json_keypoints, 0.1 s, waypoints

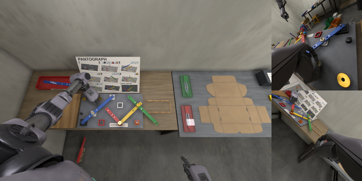R 251 -270 166, 0 0 -100, 70 71 0, 0, tips 33 78 95, 26 110 121, 5 40 64, -11 37 59, -27 36 54. L 267 457 7, 0 0 -100, 17 98 0, 6, tips 16 -30 108, 22 -58 109, 5 -44 68, -11 -40 61, -27 -38 55. Base. Head 35 68. Camera 207 33 939, 31 22 -93, 57 -82 0
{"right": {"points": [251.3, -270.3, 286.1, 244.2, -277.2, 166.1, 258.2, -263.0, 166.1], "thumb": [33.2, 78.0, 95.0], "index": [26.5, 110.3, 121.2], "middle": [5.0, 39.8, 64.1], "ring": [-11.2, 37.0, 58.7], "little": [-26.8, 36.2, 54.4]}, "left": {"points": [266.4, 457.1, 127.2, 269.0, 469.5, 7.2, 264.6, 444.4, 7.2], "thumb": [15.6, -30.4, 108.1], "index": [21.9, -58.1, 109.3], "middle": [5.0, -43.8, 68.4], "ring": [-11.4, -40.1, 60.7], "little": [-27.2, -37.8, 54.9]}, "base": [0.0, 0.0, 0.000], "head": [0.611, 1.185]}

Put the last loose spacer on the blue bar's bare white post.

{"right": {"points": [251.3, -269.7, 286.2, 244.2, -276.6, 166.2, 258.3, -262.4, 166.2], "thumb": [32.9, 78.1, 94.4], "index": [26.2, 109.4, 121.8], "middle": [5.0, 40.0, 64.7], "ring": [-11.1, 37.1, 58.6], "little": [-26.6, 36.2, 54.4]}, "left": {"points": [268.9, 454.8, 157.7, 270.9, 464.0, 37.7, 267.2, 444.3, 37.8], "thumb": [16.5, -35.8, 106.1], "index": [21.9, -53.2, 106.9], "middle": [5.0, -43.7, 66.9], "ring": [-11.4, -41.3, 58.5], "little": [-27.2, -38.3, 53.3]}, "base": [0.1, -0.2, 0.000], "head": [0.603, 1.186]}
